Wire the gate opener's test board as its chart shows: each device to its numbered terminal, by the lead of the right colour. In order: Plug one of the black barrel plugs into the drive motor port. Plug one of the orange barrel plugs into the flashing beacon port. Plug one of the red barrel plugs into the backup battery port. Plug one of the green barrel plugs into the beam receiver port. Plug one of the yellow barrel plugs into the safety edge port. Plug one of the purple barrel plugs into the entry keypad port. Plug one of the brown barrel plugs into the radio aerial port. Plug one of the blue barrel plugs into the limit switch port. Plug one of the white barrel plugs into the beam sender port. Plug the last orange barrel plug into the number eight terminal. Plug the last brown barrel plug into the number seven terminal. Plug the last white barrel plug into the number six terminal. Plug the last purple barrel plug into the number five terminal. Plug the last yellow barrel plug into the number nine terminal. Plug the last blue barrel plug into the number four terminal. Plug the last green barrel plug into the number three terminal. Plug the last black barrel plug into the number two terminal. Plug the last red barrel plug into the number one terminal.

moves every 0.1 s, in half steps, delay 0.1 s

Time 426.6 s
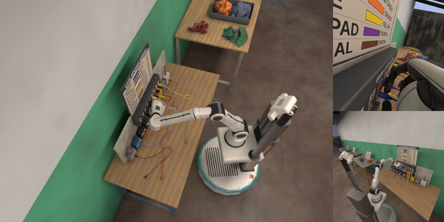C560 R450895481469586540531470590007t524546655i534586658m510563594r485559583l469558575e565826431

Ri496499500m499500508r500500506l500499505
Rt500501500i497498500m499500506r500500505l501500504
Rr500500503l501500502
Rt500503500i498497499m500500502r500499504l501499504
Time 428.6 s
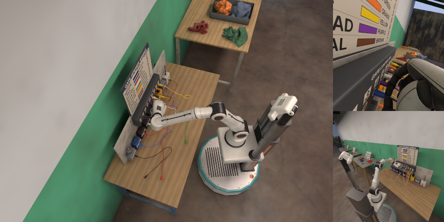C560 R452895481470587540531470590000t525556654i530576657m509562595r486558585l470558577e566826431

R483496503m500500496r500501496l500501497
R481496504
Rm500502498r500502497l500501498
hold
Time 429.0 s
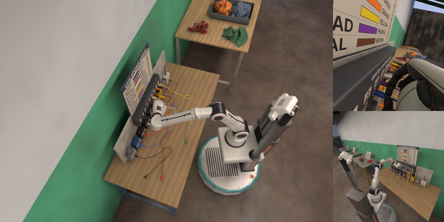C560 R452895481470587540532470590000t525556653i530576657m509562590r486559581l469559573e565826431

R485494503
R489494502
R492496500
R496496499
R496496499
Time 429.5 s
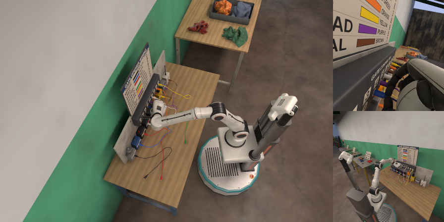C560 R452895481469587540531470590000t525556653i530576657m509564590r486561579l469560572e566826431

hold
hold
Rt501512494i500486491r499500501l501499501
R496496499t500502498i498495495m500499506r499499502l500500503
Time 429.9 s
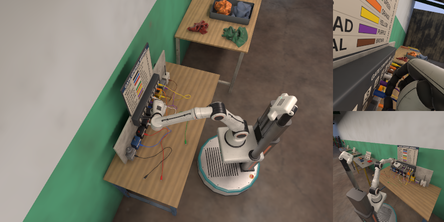C560 R452895481470587540531470590000t525556654i530576657m509564590r486561579l469560572e566825431

Rt499490501i495508498m500501510r500498507l502496507
Rt499486502i493514499m500499514r500497512l501498506
Rt501485502i497517501m500499510
Rt500493500i497510501r500499506l500499502
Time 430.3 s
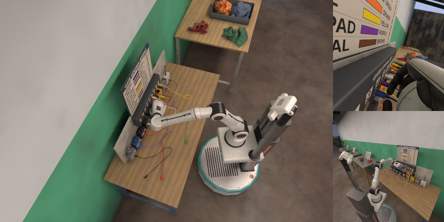C560 R451895481469587540530469590008t524545654i527586655m509563602r486557589l470557579e566826431

Rt500498500i498503501r500500503l500500502
R504498501t500501500i499499500l500500502
Rl500500502
R504498501t500501500l500500502
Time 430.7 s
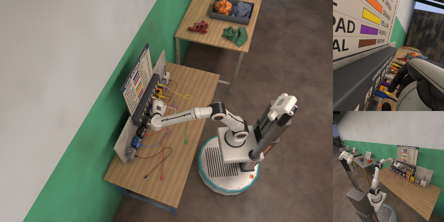C560 R452895481469587540530469590015t524541655i524592657m509562605r486557594l469557582e566826431

R504498499
R504498499l501500502
R504498499
R506498501l501499501
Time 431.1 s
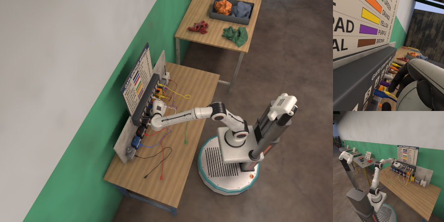C560 R452895481469587540530469590014t525542655i524592656m509562605r486557594l469556584e566825431

R509492498
R516484493500498502500
R530474484502492500500
R544466476502484498500
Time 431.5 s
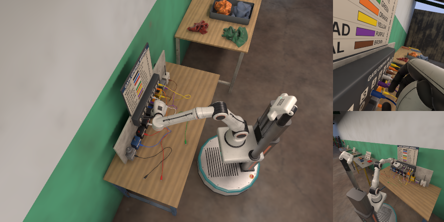C560 R454893479468586539529470591014t525542655i524592656m509562605r486557594l470555584e569824431

R550466473505472495500
R552474474509460494500
R550484475510450492500
R551490478510446492500
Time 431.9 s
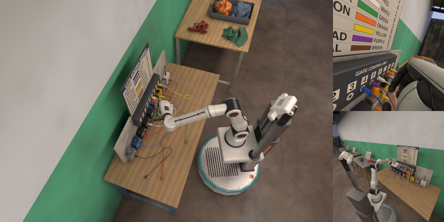C560 R464887473462585536504463593014t525542655i524592656m509562605r486557594l470555584e587815431

R549498479509442494500
R543506480507440493500
R536514481505440493500
R528518481505442495500
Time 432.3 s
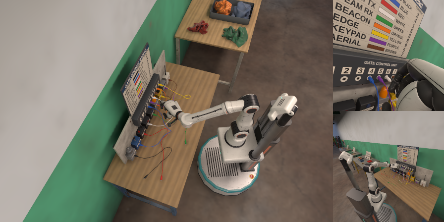C560 R474887468454586523462457582014t525542655i524592656m509562605r486557594l470555584e613809434

R526524481504444493500
R526530481502448490500
R530538482498450489500
R539544479496452487500
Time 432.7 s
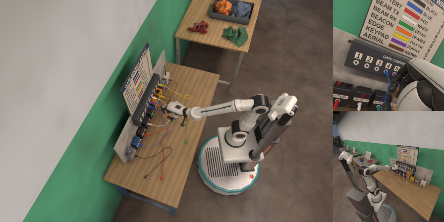C560 R479894462453588506429459557014t525542655i524592656m509562605r486557594l470555584e628810433

R545550478495452485500
R547556477493454482500
R554568476490456478500
R558574475489456475500
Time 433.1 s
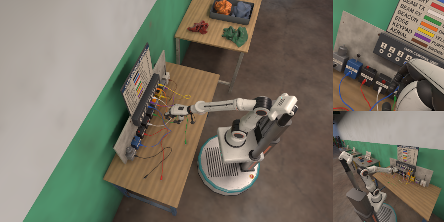C560 R490906455466593488409471529014t525542655i524592656m509562605r486557594l470555584e631810430

R564582474483458472500
R570586475480462469500
R568590475478466469500
R558592475476472469500
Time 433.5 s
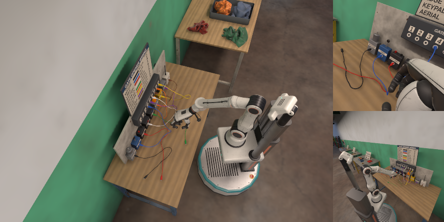C560 R507925448492595470400492501014t525542655i524592656m509562605r486557594l470555584e622809432

R543586478477478471500
R524572482482486476500
R511554486489494484500
R504534489494496491500
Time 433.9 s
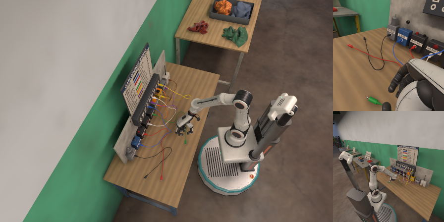C560 R516942442515589457401510486014t525542655i524592656m509562605r486557594l470555584e604811442

R502516492
R500506498500500498500
hold
hold
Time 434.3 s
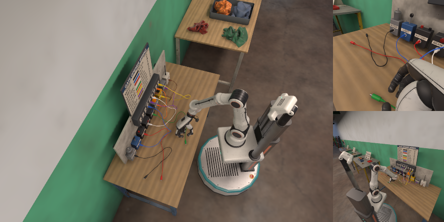C560 R517946441519587455402514485014t525542655i524592656m509562605r486557594l470555584e598812445

hold
hold
hold
R500500500
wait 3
R499506484
R501514465500498500500
R502522460
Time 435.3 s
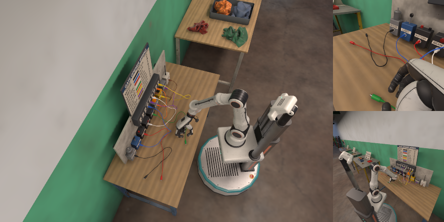C560 R516946439519587455402513485014t525542655i524592656m509562605r486557594l470555584e598812445

R503526464500498502500
R502528480
R501528494
R500524500
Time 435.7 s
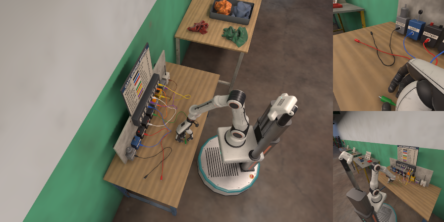C560 R516952432519588456402513483014t525542655i524592656m509562605r486557594l470555584e594813444

R502520500
R502510500
hold
Ri499500502
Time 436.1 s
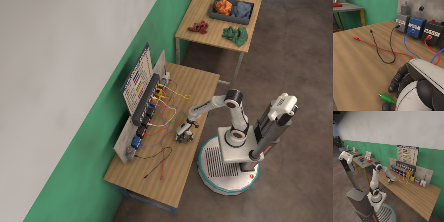C560 R516956432519588456402512483013t525542655i525591655m509562605r486557594l470555584e591814446

hold
Rt500502500i499499502
Rt500505500i500496501
hold
Ri500496501
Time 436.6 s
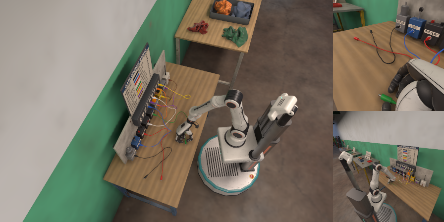C560 R516956432518588456402512483011t525544655i525590656m509562605r486557594l470555584e591814446

Rt500502500i500496501
Rt500502500i500496501
Rt500503500i500496501
R504504499500500498500t500503500i500496501
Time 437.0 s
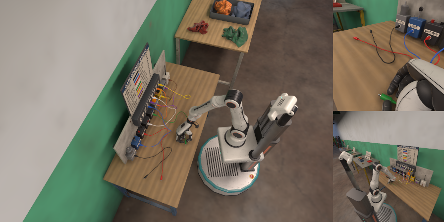C560 R516956432518588456402512483004t525548655i526584656m509562605r486557594l470555584e591814446

Rt500504500i500496501
Rt500499500i500501501
Rt500502498i500498499m500500499r500500498l500500499
Rt501506496i501495497m500499495r500500496l501500496
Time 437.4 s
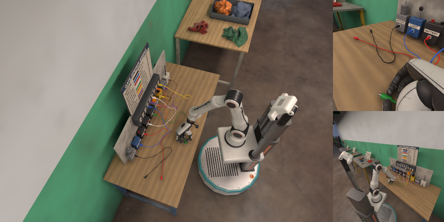C560 R516956432519588456402512483000t525550655i526581656m509562605r486557594l470555584e591814446

Rt501509496i501493497r500500496
Rt501506498i501496498m500500495r500500496l501501496
Ri501495499m500500495r500500496l501501496
Ri501495498r500500496
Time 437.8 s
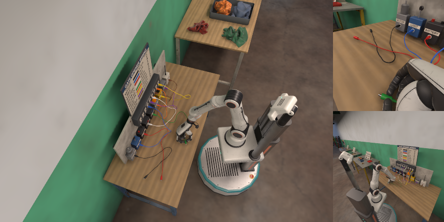C560 R516956432519588456402513483000t525551653i526580655m509561600r486557590l470556580e591814446

Rt501506498m500500496r500501496l500501497
R502500500i501494498m500500496r500501496l500501497
R502490500502500502500m500501497
R500474502503500507500r499502498l500501499
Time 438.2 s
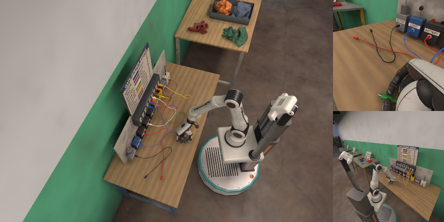C560 R516956432519588456402513483000t525551654i527580656m509562595r486557585l470557576e591814446

R493450503505500513500t501507498i501493497m500501498l500501499
R487430505509502518500t500505499i500496498m500501497r499502498l500501498
R472410507516506524500i500495497m500501497r500502497
R453398509519512528500t501506498i500494497m500501498
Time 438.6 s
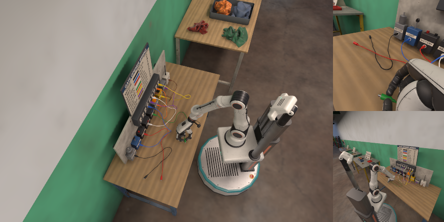C560 R514946433510591460401504485000t524551654i527579657m509563591r486559582l469559574e602811441

R440396513519518528500t502508496i501493496
R433400517519524526500t502509496i502492496r500501499l500501499
R430402523517534526500t502510496i502491495
R434406525513540527500t502511495i502490494
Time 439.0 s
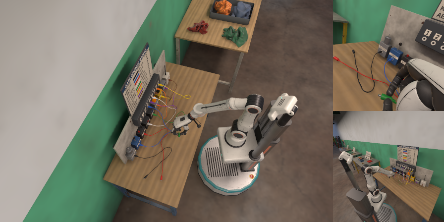C560 R500924437486596474401485498000t524551654i526579656m509564589r486560580l469559573e622809433

R442416527509544524500
R447422528506548520500i502489494
R453430529503552517500
R460438529501552516500
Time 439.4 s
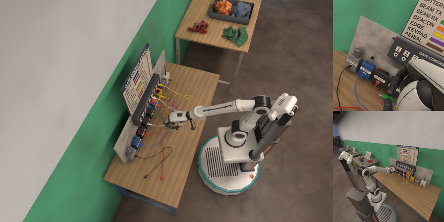C560 R486905444464593490410468528000t524552654i526579656m509564589r486561580l469560572e631810432

R466446528499554514500
R472456529500556512500
R480468529498558510500
R485476525496560509500
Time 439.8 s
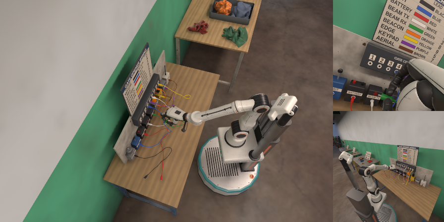C560 R478893451453588506432460562000t524552654i526579656m509564589r486561580l469560572e628810434

R481484525495564507500
R474492525495566507500
R462502525495566507500
R452508525493568507500
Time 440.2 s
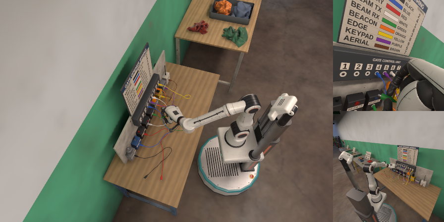C560 R474888457454586523471461587000t524552654i526579656m509564589r486561580l469560572e611809433

R448516524493562507500
R446520526494554509500
R446522526494540509500
R451520523496526507500
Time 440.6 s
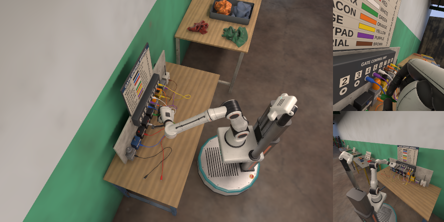C560 R463890463463585537516466593000t524552654i526579656m509564589r486561580l469560572e583816427

R460514518499514506500
R473506513
R486502507500500502500
R497500504500500502500
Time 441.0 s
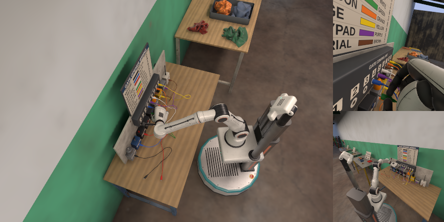C560 R454894467465584540530469590000t524552654i526579656m509564589r486561580l469560572e569823426

Rt502507498i501492496m500500499r499501499
Rt502504499i501494497
hold
hold
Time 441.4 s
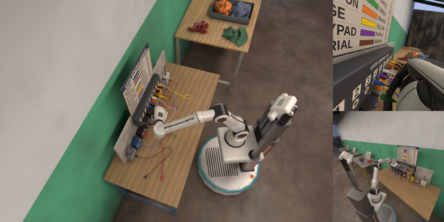C560 R453894468464584540530470590000t525551655i526579657m509564589r485561579l469560572e569824426

Rt501505498
R504498501
hold
hold
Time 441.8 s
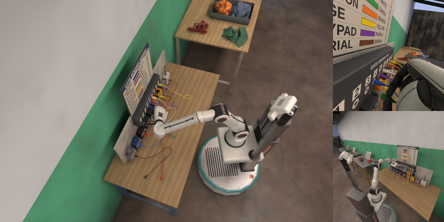C560 R453894468464584540530470590000t525551655i526579657m509564589r485562579l469560572e569824426

hold
hold
hold
hold
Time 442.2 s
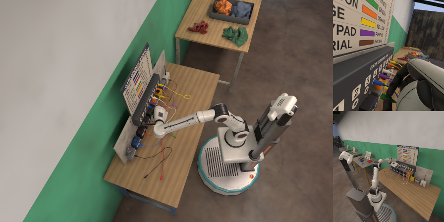C560 R454894467464584540530470590000t525551655i526579657m509564589r485562579l469560572e569824426

hold
R491496506499502494500
R478496510496502487500
R473498513
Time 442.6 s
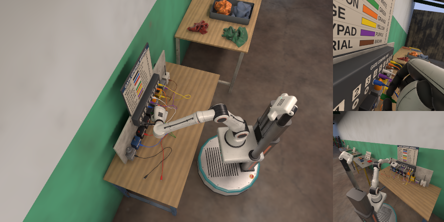C560 R453893468466585540530469590000t525551655i526579657m509564589r485562579l469560572e568825426

R475498511t501506498i501493496
R482496509t501507497
R484498507t501505498i501494497
R489498506
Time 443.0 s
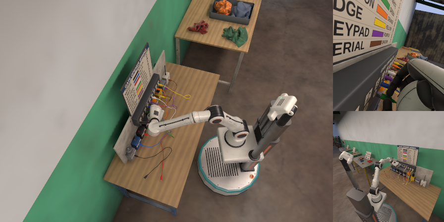C560 R447894470470587539529469591000t525551655i526579657m509564589r485562579l469560572e562829427

R491498504
R495498503
hold
Rt501507498i501493496
